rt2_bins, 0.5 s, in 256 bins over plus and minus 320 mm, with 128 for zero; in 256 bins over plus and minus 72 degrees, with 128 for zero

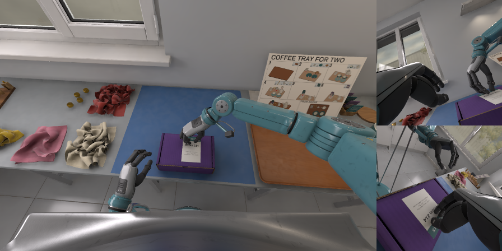R 412 -18 868, 0 0 -100, -14 99 0, 11, tips 17 35 122, 21 60 124, 4 62 124. L 311 139 925, 79 -39 -48, -56 -13 -82, 18, tips 15 -30 125, 21 -63 125, 4 -63 125. Base. Head 0 56. Camera 114 0 1427, 56 0 -83, 0 -100 0

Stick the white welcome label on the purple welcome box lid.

0 131 133 130 129 128 125 220 128 129 128 128 127 128 128 127 128 128 128 128 128 128 128 208 128 128 128 128 128 128 128 128 128 128 128 128 128 128
